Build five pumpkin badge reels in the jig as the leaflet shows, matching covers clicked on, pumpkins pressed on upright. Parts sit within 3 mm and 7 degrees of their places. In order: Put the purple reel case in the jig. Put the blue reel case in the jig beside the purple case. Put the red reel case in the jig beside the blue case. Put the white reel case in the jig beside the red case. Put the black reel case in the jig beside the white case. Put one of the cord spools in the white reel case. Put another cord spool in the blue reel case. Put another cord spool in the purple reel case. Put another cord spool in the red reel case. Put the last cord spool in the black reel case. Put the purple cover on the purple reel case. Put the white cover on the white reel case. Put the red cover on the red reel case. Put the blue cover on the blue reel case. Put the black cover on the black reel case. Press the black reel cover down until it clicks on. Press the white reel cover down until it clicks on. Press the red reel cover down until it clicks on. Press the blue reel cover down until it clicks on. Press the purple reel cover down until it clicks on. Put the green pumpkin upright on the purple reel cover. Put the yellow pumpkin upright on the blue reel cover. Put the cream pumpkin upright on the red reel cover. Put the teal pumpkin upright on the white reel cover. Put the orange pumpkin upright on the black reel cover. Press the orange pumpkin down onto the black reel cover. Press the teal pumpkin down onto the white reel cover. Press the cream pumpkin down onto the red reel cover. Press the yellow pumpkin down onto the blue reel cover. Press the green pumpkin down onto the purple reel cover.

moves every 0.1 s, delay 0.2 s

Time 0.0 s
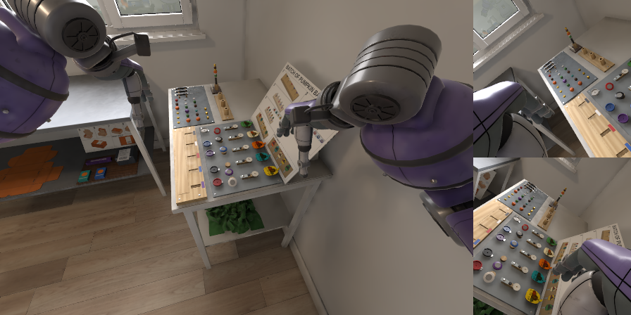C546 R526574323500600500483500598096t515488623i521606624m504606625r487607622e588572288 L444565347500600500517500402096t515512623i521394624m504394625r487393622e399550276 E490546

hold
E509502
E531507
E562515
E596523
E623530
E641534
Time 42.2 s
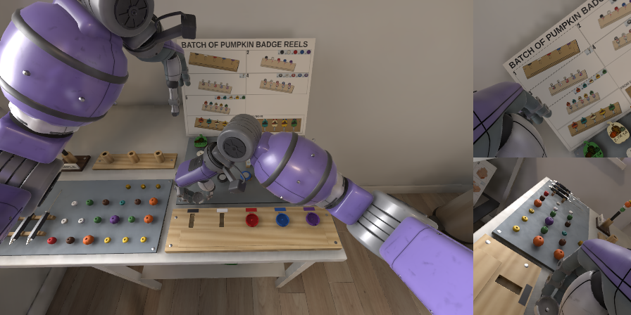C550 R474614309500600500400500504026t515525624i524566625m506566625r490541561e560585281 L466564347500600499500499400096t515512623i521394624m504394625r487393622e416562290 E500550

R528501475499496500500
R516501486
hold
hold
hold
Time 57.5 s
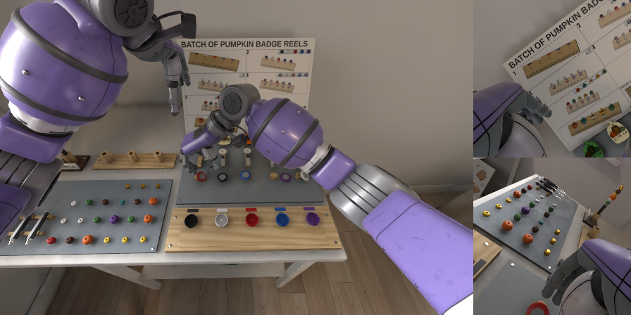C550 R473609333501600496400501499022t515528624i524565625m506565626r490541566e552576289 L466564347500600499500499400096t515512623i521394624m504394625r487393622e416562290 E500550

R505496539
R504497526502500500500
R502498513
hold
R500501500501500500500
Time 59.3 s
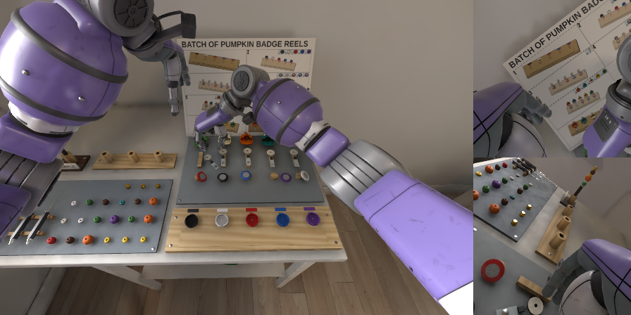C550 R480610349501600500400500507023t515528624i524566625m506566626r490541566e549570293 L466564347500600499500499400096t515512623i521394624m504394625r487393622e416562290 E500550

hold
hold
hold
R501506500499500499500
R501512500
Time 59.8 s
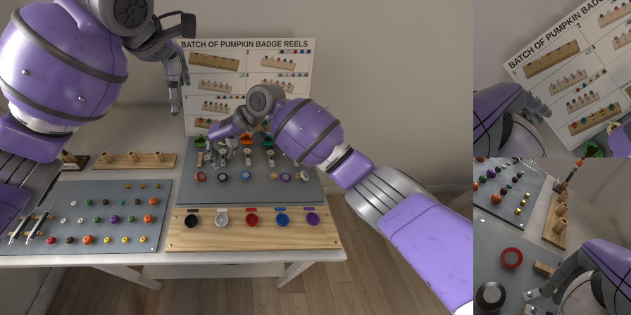C550 R487614345500600501402500520023t515528624i524566625m506566626r490541566e558576288 L466564347500600499500499400096t515512623i521394624m504394625r487393622e416562290 E500550

R500513501
R500509501
R500505500
hold
hold
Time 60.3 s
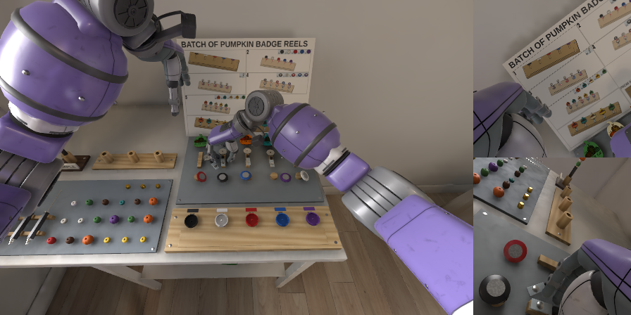C550 R487618345501600500402501520023t515528624i524566625m506566626r490541566e557577287 L466564347500600499500499400096t515512623i521394624m504394625r487393622e416562290 E500550

hold
Rt500504500i500496500m500494499
hold
Rt500504500i500496500m500495500
Rt500503500i500496500m500496500
Rt500503500i500496500m500496500
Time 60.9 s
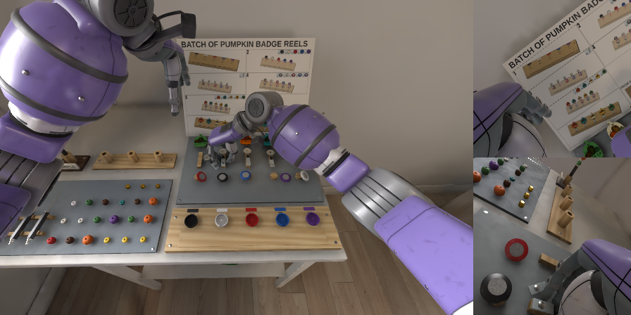C550 R487619345501600500402501520015t515531624i524562625m506561625r490541566e557577287 L466564347500600499500499400096t515512623i521394624m504394625r487393622e416562290 E500550

Rt500503500i500496500m500500499
Rt500499500i500495500m500501500
Ri500495500
Ri500495500
Rt500505499i499499499m500498499r500500499
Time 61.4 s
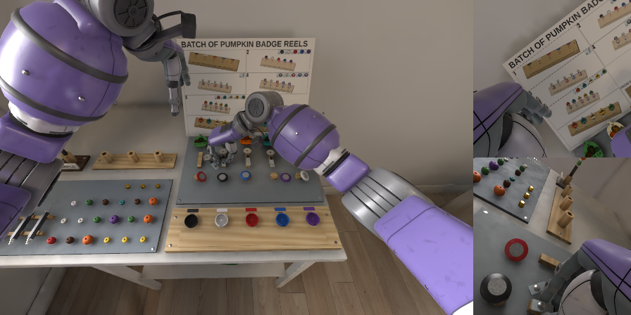C550 R487619345501600500402501520011t515533624i524557626m506561625r490541566e557577287 L466564347500600499500499400096t515512623i521394624m504394625r487393622e416562290 E500550

Ri499499499r500500497
Rt500506499m500498499
R501496500t501504499i500497499r500500497
R500490500r500500497
R500485496e506494503
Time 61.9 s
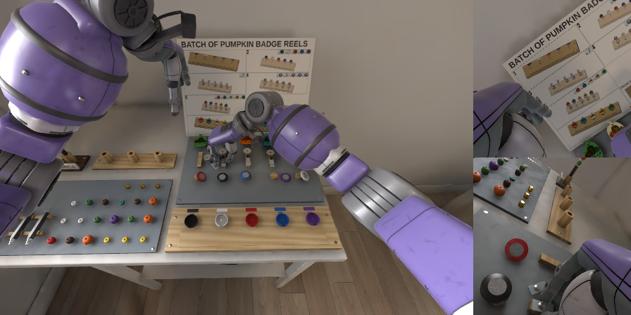C550 R487619345501600500402501520009t515534624i524557626m507560625r490541564e557577287 L466564347500600499500499400096t515512623i521394624m504394625r487393622e416562290 E500550

R500485488i499497499r500501498
R501489478499500500500
R501495467497501500500
R501499458496501500500m500498500
R501501449496501500500t501504499m500498499
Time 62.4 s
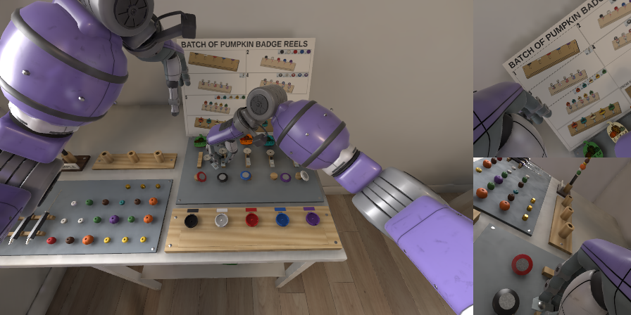C550 R487612339501600499402501520009t515534624i524556626m507560625r490542560e562577287 L466564347500600499500499400096t515512623i521394624m504394625r487393622e416562290 E500550

R501501446496501500500t501505499r500500499
R501501444496501500500i499496499
R502501446496501500500t500505499
R502501444496501500500
R501500448496501499500
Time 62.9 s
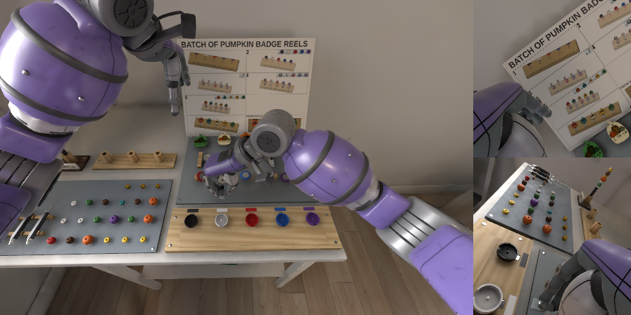C550 R488612311500600493403502522008t515534624i524556626m507559624r490542560e572584277 L466564347500600499500499400096t515512623i521394624m504394625r487393622e416562290 E500550

R501501455496501499500
R501501470496501500500
R500501487
R500500497499500500500
Rt501504499i500497499m500499500
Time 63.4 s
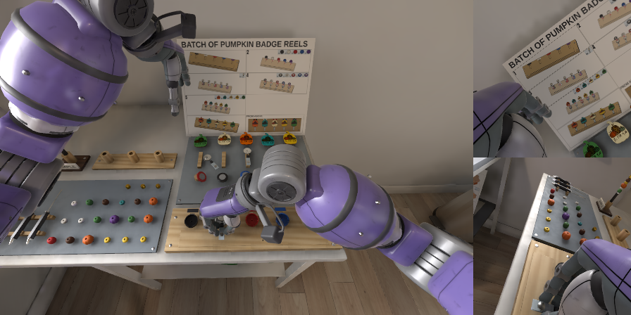C550 R488613289501599487403504524008t514534624i524556626m507559624r490542559e577589268 L466564347500600499500499400096t515512623i521394624m504394625r487393622e416562290 E500550

hold
R499502501499500500500r500500501
R498506501498500502500i499498499
R498507501497500502500
R500507501
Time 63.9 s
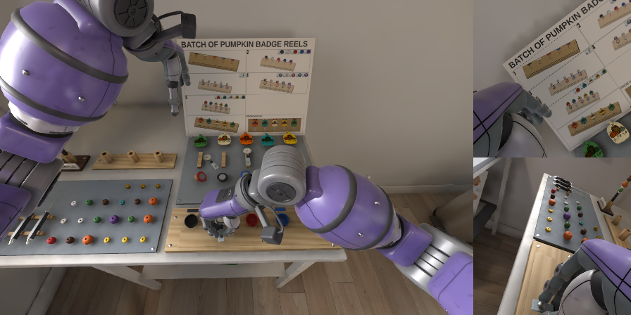C550 R488613289500599486403504524009t515534624i524556626m507560625r490542560e577589267 L466564347500600499500499400096t515512623i521394624m504394625r487393622e416562290 E500550

R500504500
hold
R500501500
hold
hold
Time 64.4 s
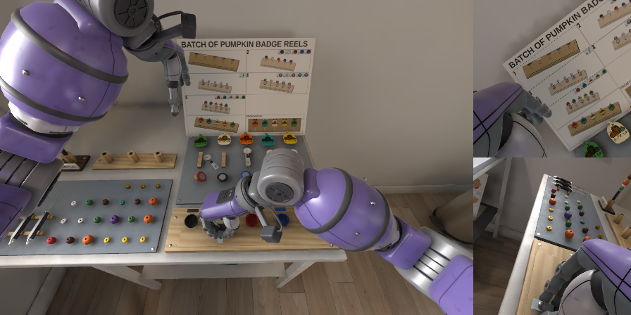C550 R488615289499599484403503524009t515534624i524556626m507559625r490542560e577590266 L466564347500600499500499400096t515512623i521394624m504394625r487393622e416562290 E500550

Rt500502499i500499499
Rt499500500i500499500m500500501
Rt500499500i500501500m500501500
R500500500t500498500i500502500m500502500
R500498500t500498500i500503500m500503500
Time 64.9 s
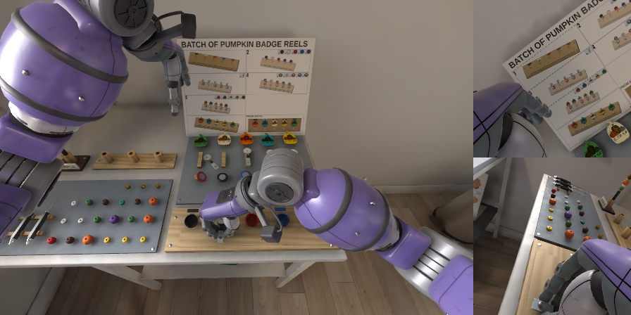C550 R488615289499599484403503524010t514533624i524557626m507559625r490542560e577590266 L466564347500600499500499400096t515512623i521394624m504394625r487393622e416562290 E500550

R500495500t500497500i500503500m500504500
R500494501t500496500i500508500m500505500r500499502
R501494505r500499504
R505496517502498500500t501498500i500505500m500502501r500499504
R510499530503495500500m500501501r500500503
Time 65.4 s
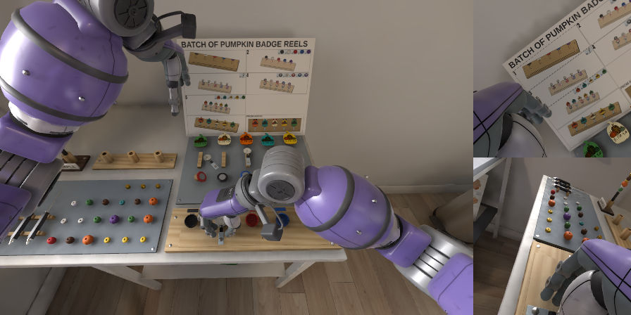C550 R488614289499599484403503524020t514529624i524563625m507564624r490541562e577590267 L466564347500600499500499400096t515512623i521394624m504394625r487393622e416562290 E500550

R514500540504493500500r500500502
R515500545504493501500
R516500548504494501500
R516500548504494500500
R516500547504494500500
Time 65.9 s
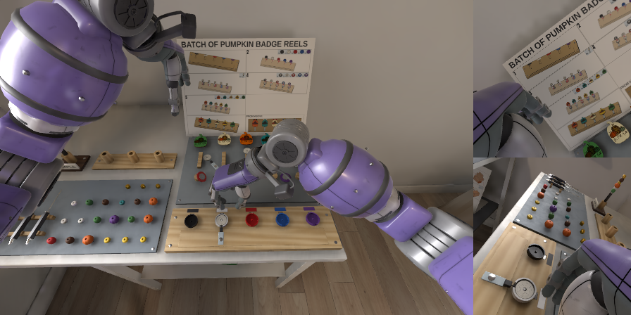C550 R494613308500599490401501515023t515528624i524566625m507566625r490540566e578585272 L466564347500600499500499400096t515512623i521394624m504394625r487393622e416562290 E500550

R516499547504494500500
R516499548504494500500
R515500547504493500500
R513502541504493500500
R511504531504494500500
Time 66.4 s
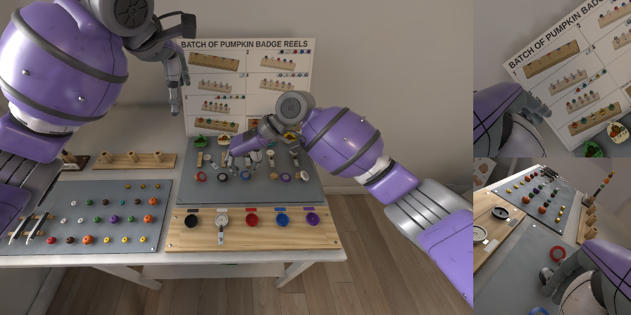C550 R502613333500600496400500503023t515528624i524566625m507566625r490540566e574578281 L466564347500600499500499400096t515512623i521394624m504394625r487393622e416562290 E500550

R507503518
hold
hold
hold
R500506500501500499500
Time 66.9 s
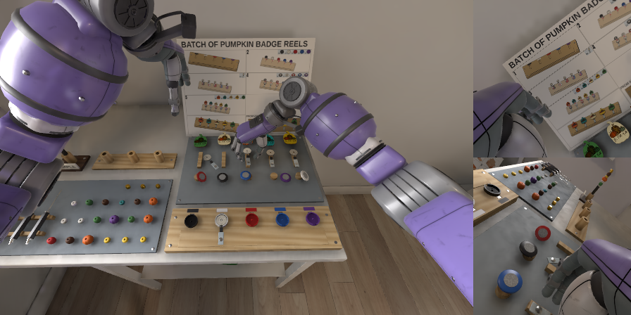C550 R506614345500600500400500496023t515528624i524566625m507566625r490540566e568573287 L466564347500600499500499400096t515512623i521394624m504394625r487393622e416562290 E500550

R499512501
R499512500
R500508500
R501505500
hold
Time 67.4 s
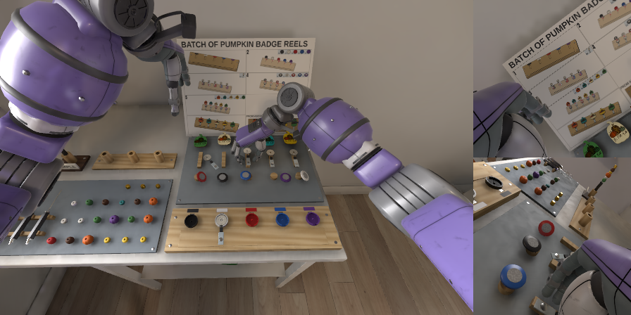C550 R506618345501600501400501496023t515528624i524566625m507566625r490540566e568574286 L466564347500600499500499400096t515512623i521394624m504394625r487393622e416562290 E500550

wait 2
Rt500505500i500495500m500494500
hold
Ri500495500m500494500
Rt500504500i500497500m500499500
Rt500504500i500499500
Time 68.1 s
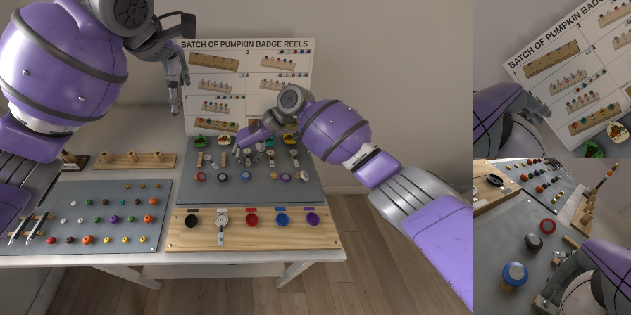C550 R506619345501600501400501496016t515531624i524563626m507562626r490540566e568575286 L466564347500600499500499400096t515512623i521394624m504394625r487393622e416562290 E500550

Rt500504500
Rt500504500i500500499
Rt500504500
Rt500502500
Rt500503498i499496499m499496498
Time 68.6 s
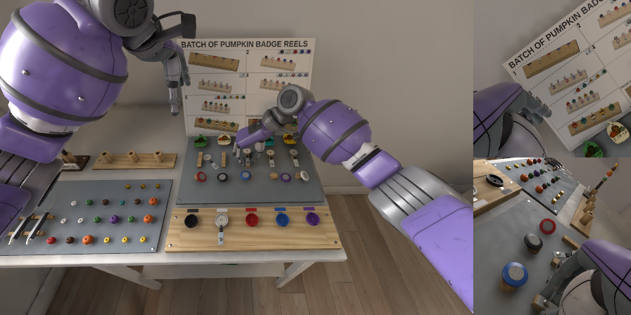C550 R506619345501600501400501496010t515536624i524562626m507562626r490540566e568575286 L466564347500600499500499400096t515512623i521394624m504394625r487393622e416562290 E500550

Rt500504498i499495499m499495498r500500497
hold
R500497500r500500497
R500490500r500500497
R501485496
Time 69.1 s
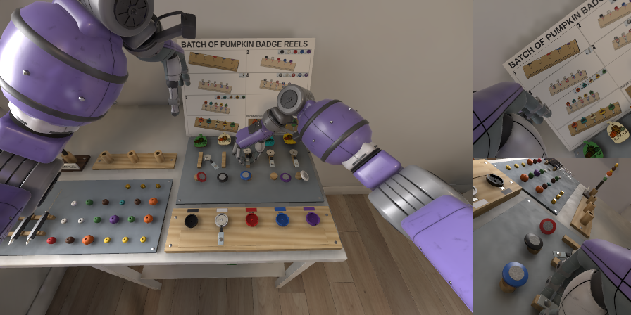C550 R506619345501600501400501496008t515538624i524561625m506561626r490541564e568575286 L466564347500600499500499400096t515512623i521394624m504394625r487393622e416562290 E500550

R501485489r500501497
R500489478499500500500
R500495467498500500500t500497501i501501501m500500501r500499506e521506486
R500500456497500500500t500499502i501498501m500497501
R501501449496500500500
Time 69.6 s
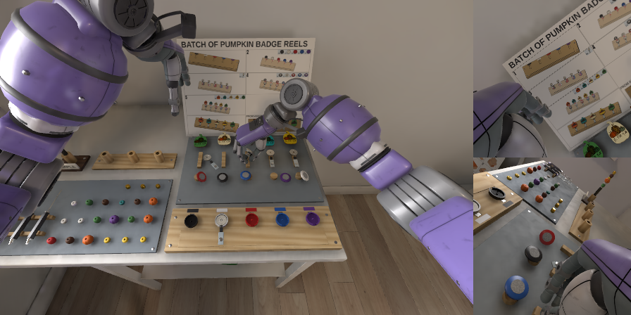C550 R506613340501600501400501496001t515541623i523558624m506557624r490541559e572574285 L466564347500600499500499400096t515512623i521394624m504394625r487393622e416562290 E500550

R501501446496501500500t500503500i500495500m500495500
R501501444495501500500t500504500i500495500m500495500
R501501449i500495500
R500500472497500501500t500504499i499499499m500499499r500500499
R500500491t500507498i499497499m500497499r500500497
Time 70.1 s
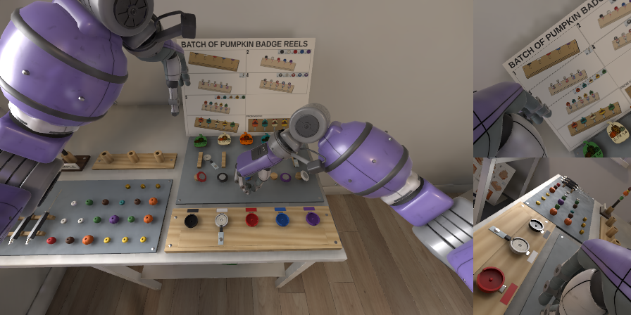C550 R507613313501600495400501498000t515541624i524554625m506552625r490540566e584580272 L466564347500600499500499400096t515512623i521394624m504394625r487393622e416562290 E500550

R500500500499500500500t500506498i499498499m500498499
Rr500500497
Rr500501498
R501500502t500504499
R508500516501500500500t500499499i500502500m500502499
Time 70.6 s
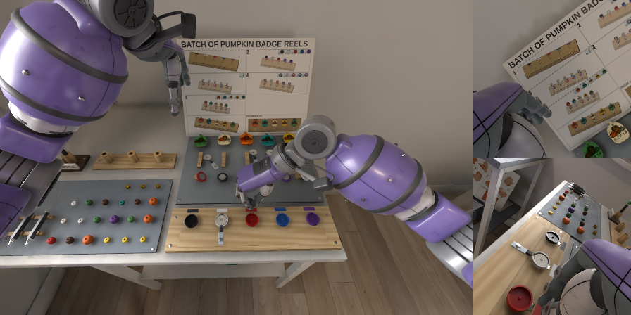C550 R507613306501600493400501498000t515543624i524552625m506552626r490540563e587581269 L466564347500600499500499400096t515512623i521394624m504394625r487393622e416562290 E500550

R515500531502500500500t500491500i500509501m500509500r500500503
R520500542502500500500t500485500i501512501m500513500r500499504
R523499549503500500500i500511500m500512501
R524499551503501500500m500507500r500500502
R523500549503501500500
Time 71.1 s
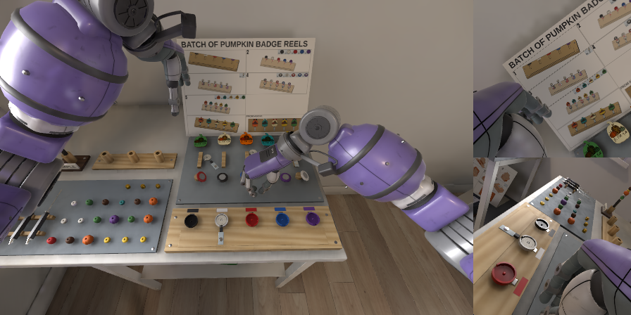C550 R512613317501600495400501498008t515536624i524560626m506559625r490540564e586578272 L466564347500600499500499400096t515512623i521394624m504394625r487393622e416562290 E500550

R521503543503500500500
R516505534503500500500t500499500
R509504519
hold
hold
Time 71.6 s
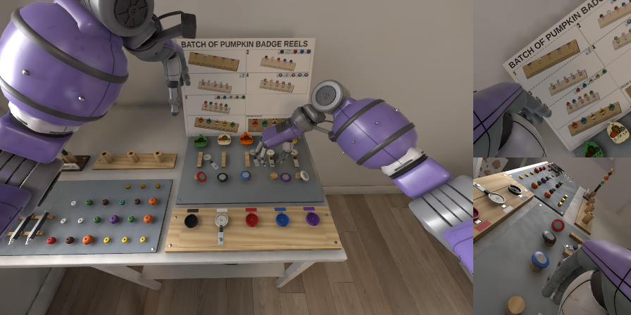C550 R523614341500600499400500498023t515528624i524566625m506566625r490540566e581573281 L466564347500600499500499400096t515512623i521394624m504394625r487393622e416562290 E500550

hold
R500506501
R500511501
R499512500500501500500
R500509500
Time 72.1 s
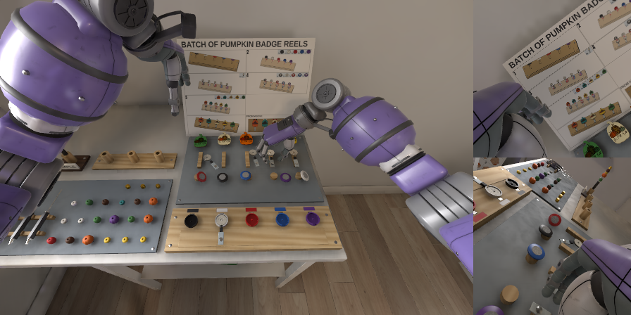C550 R524615343500600500400500498023t515528624i524566625m506566625r490540566e580573281 L466564347500600499500499400096t515512623i521394624m504394625r487393622e416562290 E500550

hold
R500501500
hold
hold
Rt500503500i500497500m500497500
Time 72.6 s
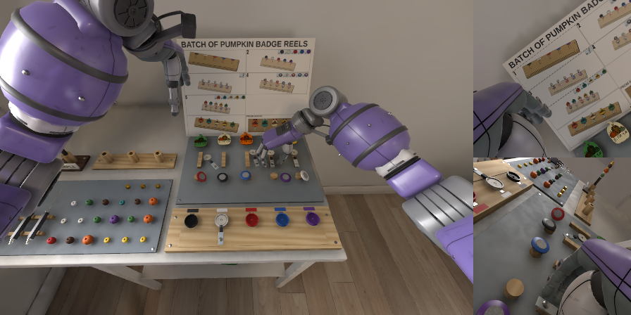C550 R524619343500600500400500499023t515528624i524566625m506566625r490540566e579574281 L466564347500600499500499400096t515512623i521394624m504394625r487393622e416562290 E500550

Rt500505500i500495500m500495500
Ri500495500m500495500
Rt500504500i500494500m500495500
Rt500504500i500494500m500495500
Rt500504500i500494500m500495500
Rt500504500i500500499m500500499
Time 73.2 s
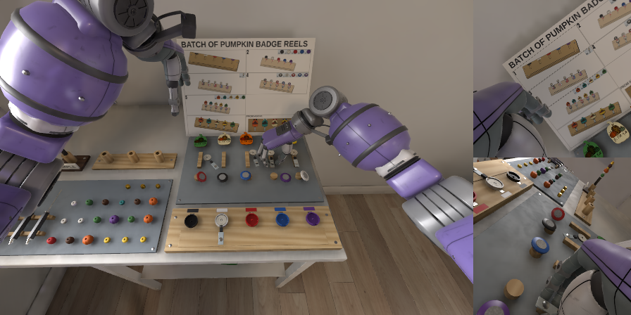C550 R524619343500600500400500499013t515533624i524561626m506561625r490540566e579574281 L466564347500600499500499400096t515512623i521394624m504394625r487393622e416562290 E500550

Rt500503499i499496499m500498499
Rt500505498i499495498m500497498r500500497
R500499500
R500497500r500500497
R501496500r500500497
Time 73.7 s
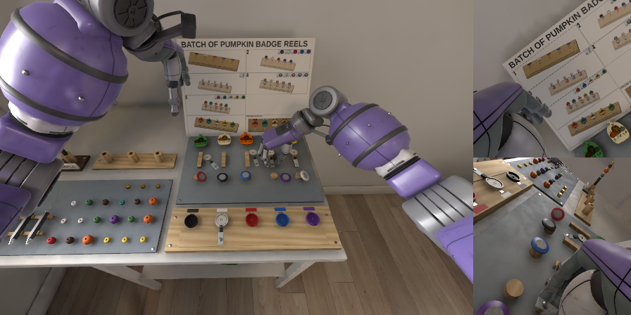C550 R524618343500600500400500499009t515535624i524559626m506559626r490540566e579574281 L466564347500600499500499400096t515512623i521394624m504394625r487393622e416562290 E500550

R501495500r500500497
hold
Rr500501498
hold
hold
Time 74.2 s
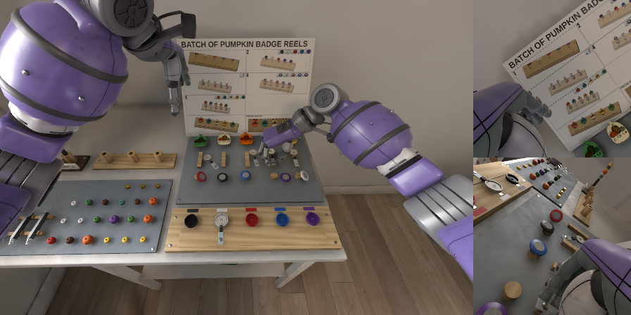C550 R524617343500600500400500499008t515534624i524557626m506559625r490540561e580574281 L466564347500600499500499400096t515512623i521394624m504394625r487393622e416562290 E500550

R500495500
R500491500
R500489499
R500491495
R500494484499500500500t502506498i499497499
R500498470498501500500
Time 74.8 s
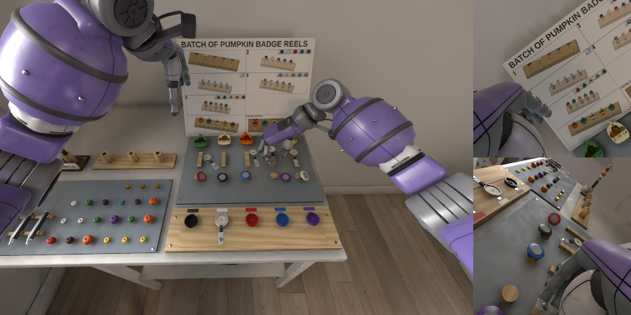C550 R524614343500600500400500499008t515534624i524557625m506559625r490541559e580573281 L466564347500600499500499400096t515512623i521394624m504394625r487393622e416562290 E500550

R501501460497501500500
R501501455497501500500e526505474
R501501454497501501500e525502474
R501501453496501501500
R501500453496501501500
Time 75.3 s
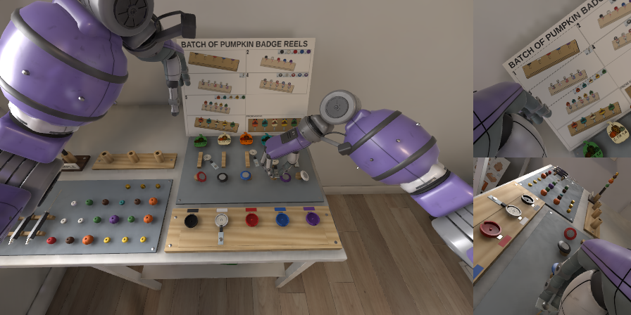C550 R524612327501600498400501501008t516535624i524558626m506558625r490541559e590575272 L466564347500600499500499400096t515512623i521394624m504394625r487393622e416562290 E500550

R500500454497501500500
R500501453497501500500
R501501453496501501500
R501501459496501501500
R500501469497501500500
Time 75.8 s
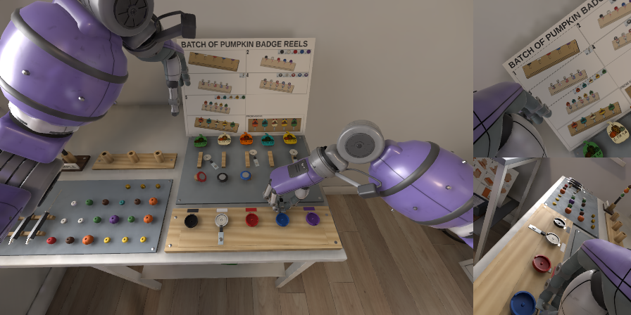C550 R525613301500600493400500503008t516535624i524558626m506558625r490541559e601575257 L466564347500600499500499400096t515512623i521394624m504394625r487393622e416562290 E500550

R500501483498500500500
R500500495
hold
R500500500499500500500t500505499m500498500
R500501500
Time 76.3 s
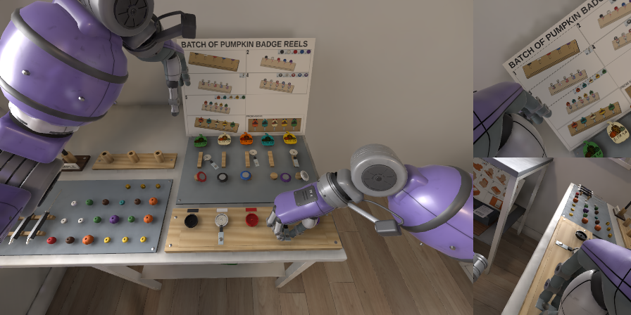C550 R525613288499599489400500504008t516535624i524558626m506558625r490541559e606573250 L466564347500600499500499400096t515512623i521394624m504394625r487393622e416562290 E500550

R500503501499498502500
R500506501498497503500
R501507501498498502500
R501505500
R500503500
